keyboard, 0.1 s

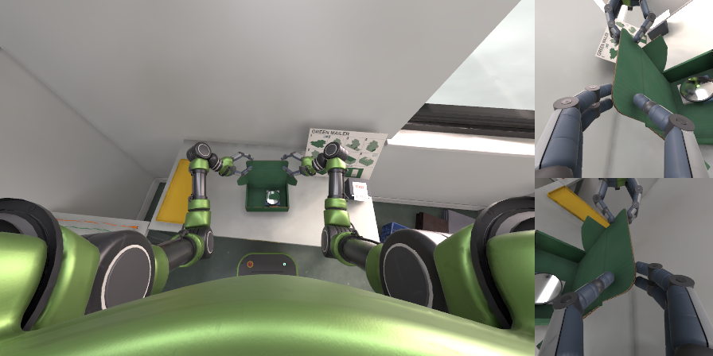R 85 720 461, -85 35 38, 1 -72 69, 27, tips 0 -22 146, 12 22 147, -12 22 147. L -86 720 461, 84 37 40, 1 73 -69, 27, tips 0 22 146, 12 -22 147, -12 -22 147. Base. Head 0 62. Camera 1007, 0 88 47, 100 0 0

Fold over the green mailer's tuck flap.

R> f1 s2 i1 q1 j1 x9 thumb 0 2 0 index 0 -2 0 middle 0 -2 0 L> s2 i1 e1 l1 x9 thumb 0 -2 0 index 0 2 0 middle 0 2 0
